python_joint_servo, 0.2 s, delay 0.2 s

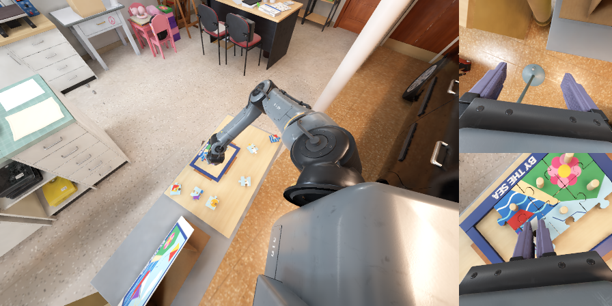R joints 50 62 -101 93 -31 -45 -26, 407 -447 41, 31 -33 -89, -72 -70 0, 10. L joints -27 -7 25 138 38 -97 102, 245 422 212, 23 12 -96, -25 -95 -18, 94. Torso joints 647. Base. Head -73 61. Camera 179 -62 902, 14 -46 -88, -96 -29 0
right.servo_j([0.864, 1.075, -1.758, 1.626, -0.539, -0.789, -0.460])
right.gripper.move(0.010)
left.servo_j([-0.466, -0.129, 0.442, 2.412, 0.663, -1.695, 1.777])
left.gripper.move(0.094)
torso.move(0.647)
base.move(0.000, 0.000, 0.000)
head.move(-1.275, 1.072)

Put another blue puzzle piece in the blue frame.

right.servo_j([0.863, 1.072, -1.760, 1.621, -0.535, -0.787, -0.463])
right.gripper.move(0.021)
left.servo_j([-0.466, -0.128, 0.442, 2.413, 0.663, -1.696, 1.778])
